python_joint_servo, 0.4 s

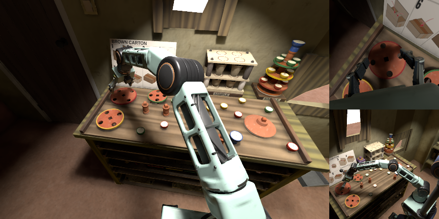R joints -26 57 24 53 -18 43 -5, 653 494 97, 32 38 -87, 76 -65 0, 107. Torso joints 268. Base. Head 8 45. Camera 1 146 607, 70 10 -71, 14 -99 0
arm.servo_j([-0.450, 0.998, 0.413, 0.928, -0.309, 0.755, -0.092])
arm.gripper.move(0.107)
torso.move(0.268)
base.move(0.000, 0.000, 0.000)
head.move(0.136, 0.786)

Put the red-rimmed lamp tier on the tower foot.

arm.servo_j([-0.451, 1.004, 0.410, 0.932, -0.310, 0.744, -0.091])
head.move(0.137, 0.788)
